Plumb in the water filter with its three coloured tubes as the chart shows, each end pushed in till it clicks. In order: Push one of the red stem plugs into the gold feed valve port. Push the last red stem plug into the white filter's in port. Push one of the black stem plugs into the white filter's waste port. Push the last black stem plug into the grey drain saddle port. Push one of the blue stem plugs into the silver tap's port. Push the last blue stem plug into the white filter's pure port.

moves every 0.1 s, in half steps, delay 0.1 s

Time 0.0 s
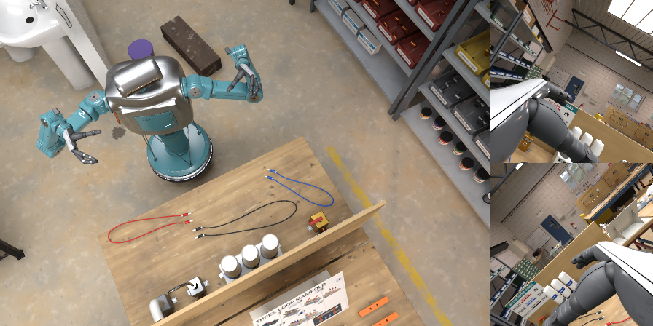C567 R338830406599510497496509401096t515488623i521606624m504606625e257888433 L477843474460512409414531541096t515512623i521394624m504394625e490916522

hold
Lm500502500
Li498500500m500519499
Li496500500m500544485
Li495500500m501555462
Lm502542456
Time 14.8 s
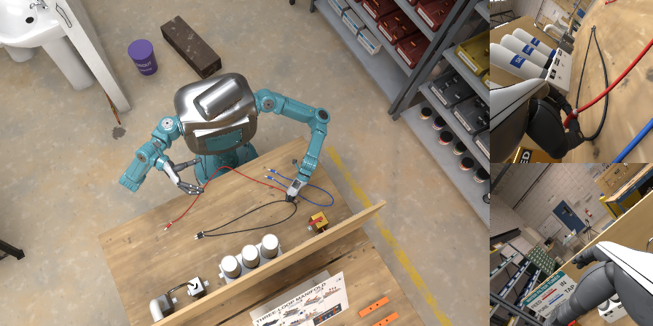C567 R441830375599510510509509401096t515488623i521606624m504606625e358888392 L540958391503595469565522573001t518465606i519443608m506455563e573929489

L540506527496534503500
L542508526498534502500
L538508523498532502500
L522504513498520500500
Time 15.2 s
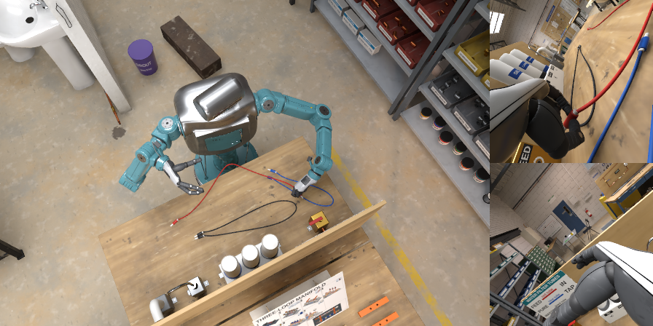C567 R441830375599510510509509401096t515488623i521606624m504606625e358888392 L548959396493594467581525554001t519465606i519443608m506455563e575928493

L507502505
hold
hold
hold
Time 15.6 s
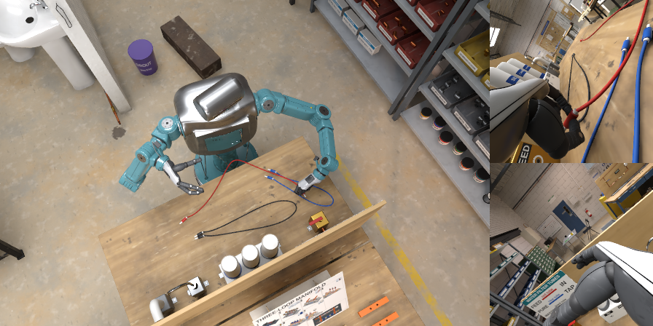C567 R441830375599510510509509401096t515488623i521606624m504606625e358888392 L551959398490594467585526546001t519465606i519443608m506455563e574928492

hold
hold
hold
L501500496
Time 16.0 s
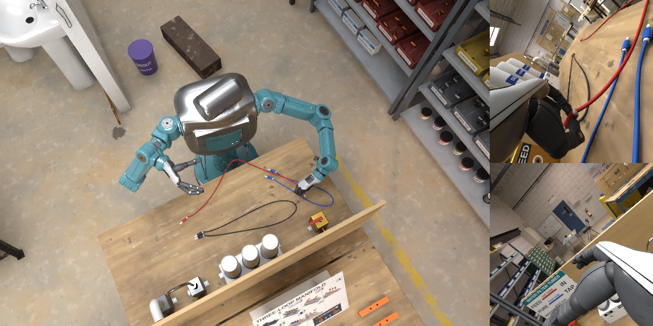C567 R441830375599510510509509401096t515488623i521606624m504606625e358888392 L551959398490594467585526546001t519465606i519443608m506455563e574928492

L511500474
L522502453
L528502440
L528502440
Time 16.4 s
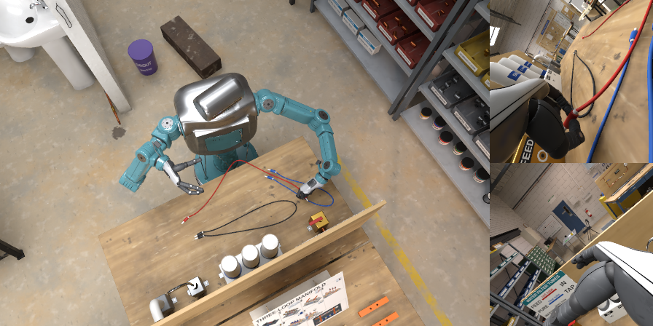C567 R441830375599510510509509401096t515488623i521606624m504606625e358888392 L554960391490594467585526546001t519465606i519443608m506455563e573930487

L526500444
L523502450500500500500
L520500459
L516500469
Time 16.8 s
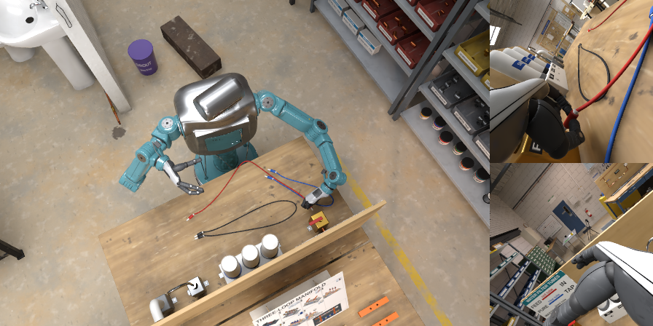C567 R441830375599510510509509401096t515488623i521606624m504606625e358888392 L559960380489594467585526546001t519465606i519443608m506455563e569930472

L510500482
hold
hold
hold
hold
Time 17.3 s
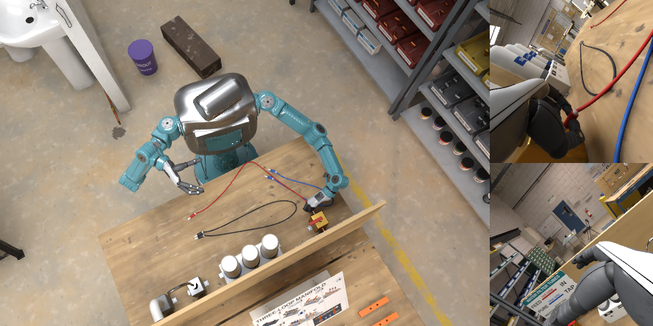C567 R441830375599510510509509401096t515488623i521606624m504606625e358888392 L561960376489594467585526546001t519465606i519443608m506455563e567929467

hold
hold
L501500496
L501502492
L501502490
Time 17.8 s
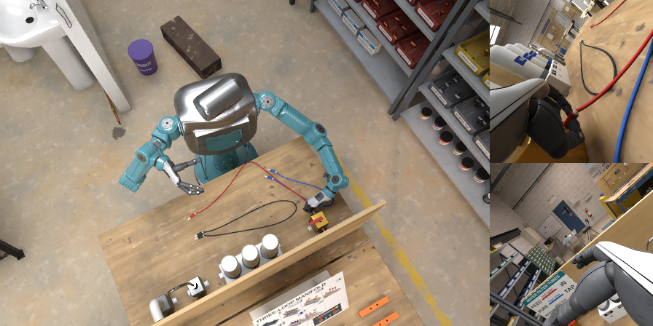C567 R441830375599510510509509401096t515488623i521606624m504606625e358888392 L561960376489594467585526546001t519465606i519443608m506455563e567929467

L501502490
L501502492
L503502492498500498500
L507502493495500497500
